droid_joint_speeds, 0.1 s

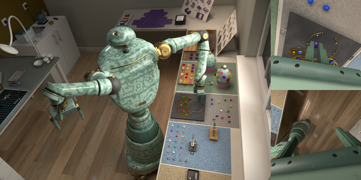R joints 118 -14 68 91 -1 154 27, 362 -448 585, 0 0 -100, 0 -100 0, 110. L joints 23 91 -79 119 63 -46 118, 193 447 67, 0 0 -100, 86 -51 0, 11. Torso joints 407. Base. Camera 1184 -343 1397, -70 21 -68, 43 89 -16

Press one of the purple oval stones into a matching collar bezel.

[0.00, 0.00, 0.00, 0.01, 0.00, 0.00, 0.00, 0.00, -0.30, -0.11, -0.27, 0.65, -1.19, -0.37, 0.99, 1.00, 0.000, 0.000, 0.000, 0.00]
